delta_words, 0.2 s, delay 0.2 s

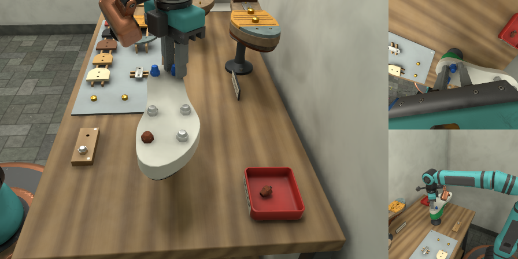R -32 319 543, 0 100 0, 66 0 -75, 24. Camera 1263, 1 66 75, 100 -1 0

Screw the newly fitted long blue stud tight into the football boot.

R right 0 cw 6 open 5
